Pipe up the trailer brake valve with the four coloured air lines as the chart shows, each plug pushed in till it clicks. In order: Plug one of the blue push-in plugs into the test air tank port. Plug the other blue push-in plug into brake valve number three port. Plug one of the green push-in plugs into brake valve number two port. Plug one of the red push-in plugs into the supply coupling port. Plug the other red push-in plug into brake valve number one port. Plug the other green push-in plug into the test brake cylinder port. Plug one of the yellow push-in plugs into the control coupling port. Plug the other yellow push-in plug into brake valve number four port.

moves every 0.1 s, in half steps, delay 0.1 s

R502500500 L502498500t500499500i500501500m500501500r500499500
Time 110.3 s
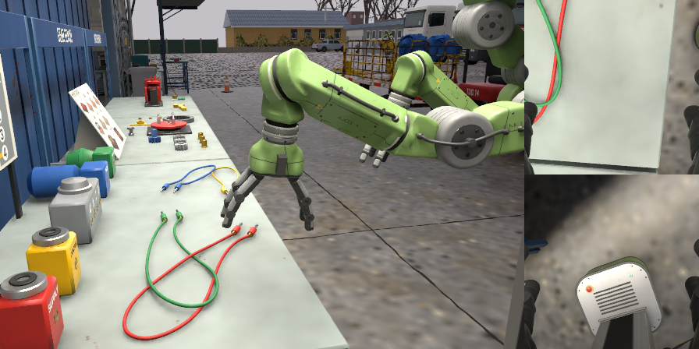C517 R580580543466594501539513591126t518426647i518574647m482574647r482426647e666563540 L506580437487599510598512516126t518574647i518426647m482426647r482574647e587543438

R493502515508504501500t500506500i500494500m500494500r500506500 L501504490492504501500t500494500i500506500m500506500r500494500
R480506538518510502500t500512500i500489500m500489500r500511500 L498514474480508502500t500488500i500512500m500512500r500488500
R466504565532516505500t500511500i500489500m500489500r500511500 L494520453466516503500t500489500i500511500m500511500r500489500
R454498590546522506500t500509499i500490499m500490499r500510499 L492522437453522504500t500491500i500511500m500511500r500489500
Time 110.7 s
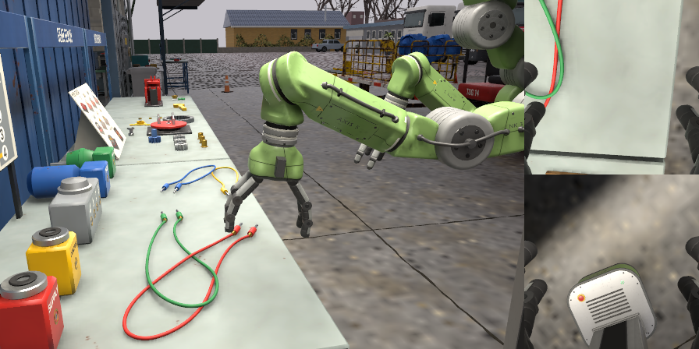C517 R576581552465592516545501589110t518437647i518563647m482563647r482437647e662564541 L505583431486599497599515508109t518563647i518437647m482437647r482563647e587544439

R449486600553524509500t500506500i500489500m500489500r500511500 L488516429445524503500t500494500i500511500m500511500r500489500
R451472596555524511500t500505500i500489500m500489500r500511500 L489506427444526503500t500495500i500511500m500511500r500489500
R454456590557522513500t500505500i500488500m500488500r500512500 L488496429446528501500t500495500i500511500m500511500r500489500
R456440584559520515500t500507500i500489500m500489500r500511500 L488488431446528501500t500493500i500511500m500511500r500489500
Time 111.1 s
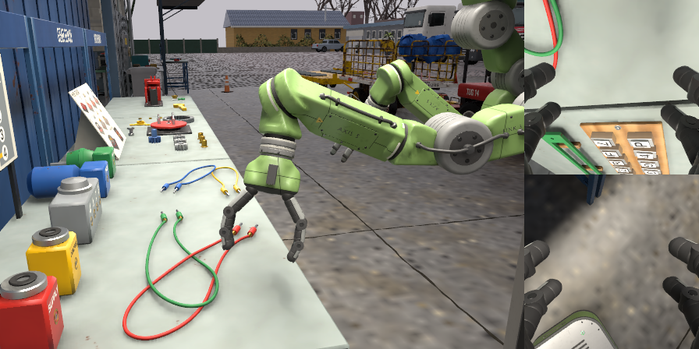C517 R564575574466575556561472574089t518445647i518550647m482550647r482450647e652567541 L502585414480590462597514482089t518555647i518450647m482450647r482550647e589548441

R459428577559518517500t500508500i500490500m500490500r500510500 L486480432446530501500t500492500i500510500m500510500r500490500
R460418567558516519500t500508500i500495500m500495500r500505500 L484472436444530499500t500492500i500504500m500504500r500496500
R459406557558512521500t500509500i500497500m500497500r500503500 L483468440446530497500t500491500i500503500m500503500r500497500
R459400549558508523500t500498500i500497500m500497500r500503500 L481462446446530497500t500502500i500503500m500503500r500497500
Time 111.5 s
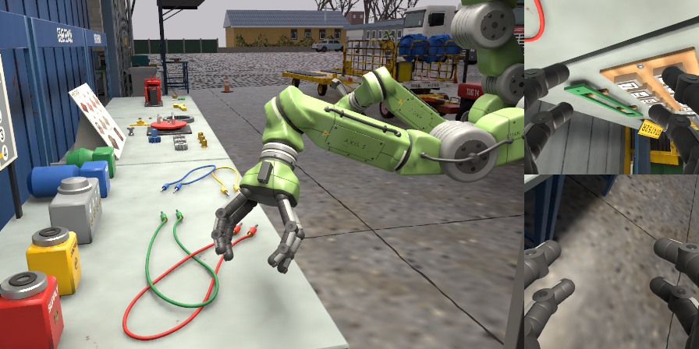C517 R555556590467540585574454550070t518455647i518541647m482541647r482459647e643569541 L498579399469570435591500457070t518545647i518458647m482458647r482542647e592552442

R460394541556504523500t500512499i500477496m500477496r500523496 L480458450446530495500t500489499i500524496m500524496r500476496
R459392532556502523500t500503500i500499500m500499500r500501500 L482456456446530493500t500498500i500501500m500501500r500499500
R456392524556496525500t500503499 L482452460446530493500t500496499e522512496
R450394520554488525500t500498500i500511501m500511501r500489501 L481454466446530493500t500499500i500491501m500491501r500509501e527510494
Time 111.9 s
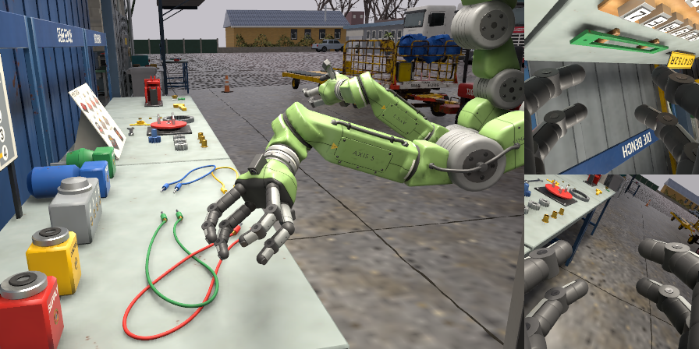C517 R545532598465496594583452529059t518460646i518535647m482535647r482465647e635570541 L492569389456542421578475443059t518540647i518465647m482465647r482535647e596555441

R446406519550480523500e484504503 L482456472448530493500t500499500i500495500m500495500r500505500e525516494
R446420519544474520500e483508509 L482458474449530491500t500501500e514512495
R448438521536466519500e489506505 L484458478447530489500t500501500e525518490
R449458526527462514500 L488464483447530487500
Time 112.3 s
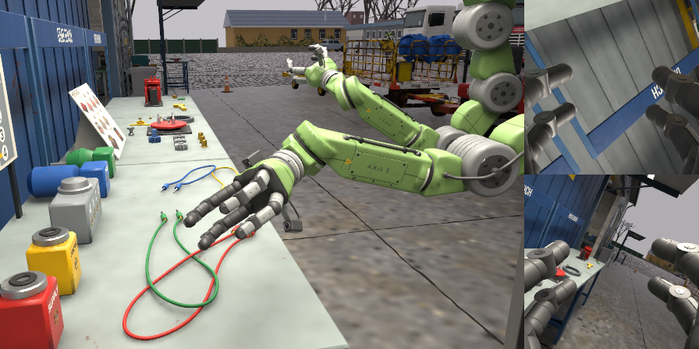C517 R532513602453461579585456529064t518459646i518540646m482540646r482460646e631572542 L487559383440515422561446442063t518540646i518461647m482461647r482539647e602558439

R455476528517460510500 L489468483449530487500
R463490533511456509500 L491472485449530487500
R473502536503452506500 L497478486449530487500
R481510536498452504500 L503482486449530485500
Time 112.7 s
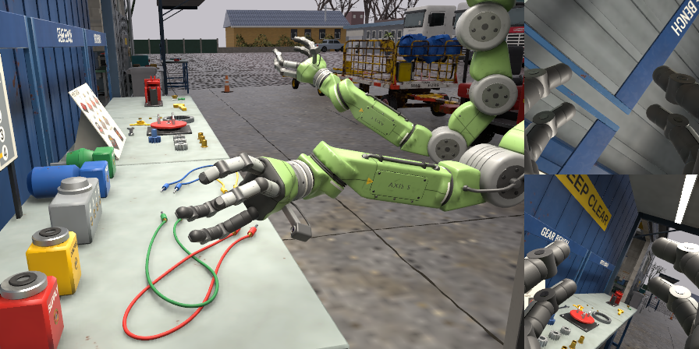C517 R522511608434452558575458551065t518459646i518540646m482540646r482460646e630572546 L485552380424495435542421457063t518540647i518460647m482460647r482540647e608561436

R491516533494452503500 L509488487449530485500
R499522532490452501500 L513492487449530487500
R509524529486452499500 L521496486449530487500
R516526524484452497500 L529496487449530487500
